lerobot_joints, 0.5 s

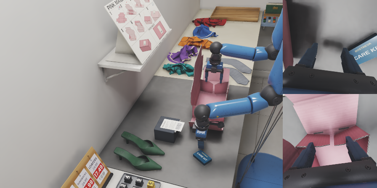R joints -9 4 96 0 -99 -84, 458 -155 100, 1 0 -100, -100 -6 -1, 78. L joints 27 5 83 11 -93 -24, 425 344 39, 2 -21 -98, -5 98 -21, 60. Torso joints 819. Base. Camera 227 1423 1076, 35 -75 -56, -92 -37 -9
{"right_j1.pos": -9.1, "right_j2.pos": 4.0, "right_j3.pos": 96.0, "right_j4.pos": -0.1, "right_j5.pos": -99.4, "right_j6.pos": -84.3, "right_grip.pos": 83, "left_j1.pos": 26.9, "left_j2.pos": 4.9, "left_j3.pos": 83.1, "left_j4.pos": 11.0, "left_j5.pos": -92.7, "left_j6.pos": -23.6, "left_grip.pos": 64, "t1.pos": 819.1, "forward.pos": 0.0, "left.pos": 0.0, "turn_left.pos": 0.0}

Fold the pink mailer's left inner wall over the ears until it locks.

{"right_j1.pos": -9.0, "right_j2.pos": 3.9, "right_j3.pos": 94.4, "right_j4.pos": 0.0, "right_j5.pos": -97.9, "right_j6.pos": -84.3, "right_grip.pos": 82, "left_j1.pos": 22.1, "left_j2.pos": 3.1, "left_j3.pos": 87.3, "left_j4.pos": 12.7, "left_j5.pos": -94.9, "left_j6.pos": -17.7, "left_grip.pos": 64, "t1.pos": 818.3, "forward.pos": 0.0, "left.pos": 0.0, "turn_left.pos": 0.0}
